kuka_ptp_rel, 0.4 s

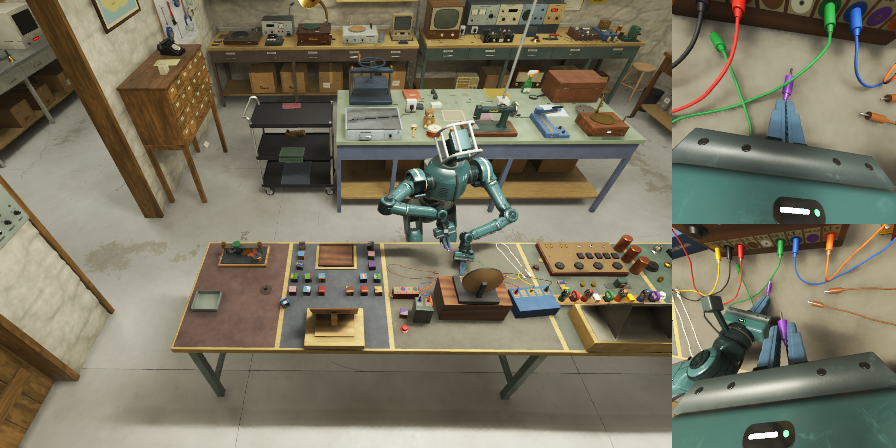R joints 107 54 -108 133 -108 66 87, 407 -145 986, 40 18 -90, 0 -98 -19, 11. L joints 61 15 -93 96 -157 65 70, 490 -56 816, 59 -27 -76, -41 -91 0, 1. Torso joints 393. Base. Camera 1552 -1057 2500, -69 16 -71, 24 97 -2

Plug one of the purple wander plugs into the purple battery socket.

R: PTP_REL {A1 -0.01, A2 -0.04, A3 -0.01, A4 0.04, A5 -0.05, A6 0.02, A7 0.08}
R: GRIP(0.0)
L: PTP_REL {A1 -1.87, A2 1.51, A3 -0.60, A4 7.46, A5 -3.31, A6 5.33, A7 3.22}
L: GRIP(0.0)
